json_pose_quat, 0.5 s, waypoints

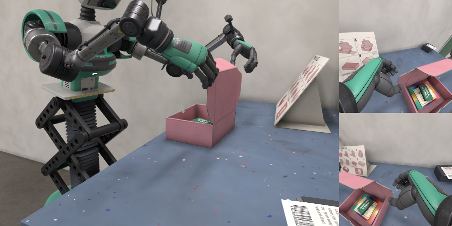R 712 -164 1010, -15 68 -72, 98 20 -1, 35, tips 15 22 124, 21 72 126, 4 71 125, -12 72 122, -27 75 109. L 669 236 1009, 0 -70 -72, -100 -1 1, 36, tips 15 -21 124, 21 -72 125, 4 -72 125, -12 -72 121, -27 -74 109. Base. Camera 1051 -776 1089, -56 79 -25, 82 58 1
{"right": {"position": [0.712, -0.164, 1.010], "rotation": [0.297, -0.586, -0.717, -0.233], "gripper": 0.035, "thumb": [0.015, 0.022, 0.124], "index": [0.021, 0.072, 0.126], "middle": [0.004, 0.071, 0.125], "ring": [-0.012, 0.072, 0.122], "little": [-0.027, 0.075, 0.109]}, "left": {"position": [0.669, 0.236, 1.009], "rotation": [0.270, 0.661, -0.650, 0.263], "gripper": 0.036, "thumb": [0.015, -0.021, 0.124], "index": [0.021, -0.072, 0.125], "middle": [0.004, -0.072, 0.125], "ring": [-0.012, -0.072, 0.121], "little": [-0.027, -0.074, 0.109]}, "base": [0.000, 0.000, 0.000]}

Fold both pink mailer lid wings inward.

{"right": {"position": [0.719, -0.118, 0.982], "rotation": [0.308, -0.587, -0.709, -0.244], "middle": [0.004, 0.072, 0.125]}, "left": {"position": [0.686, 0.194, 0.981], "rotation": [0.281, 0.660, -0.641, 0.274], "gripper": 0.035}}
